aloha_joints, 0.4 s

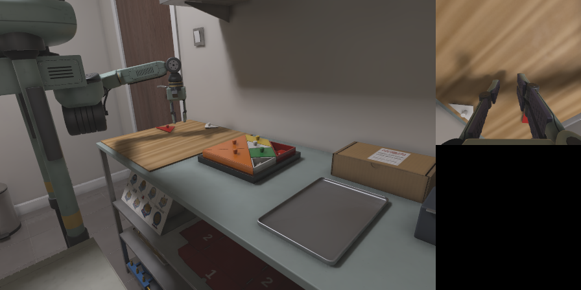R joints -75 99 78 106 78 99 94, 665 163 98, -1 -1 -100, -79 62 0, 34. Torso joints 620. Base. Camera 29 -857 369, 61 72 -33, 75 -66 -6
[-1.304, 1.722, 1.358, 1.859, 1.353, 1.730, 1.649, 0.28, 0.620, 0.000, 0.000, 0.000]

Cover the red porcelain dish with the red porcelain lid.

[-1.358, 1.710, 1.387, 1.602, 1.424, 1.752, 1.968, 0.28, 0.620, 0.000, 0.000, 0.001]
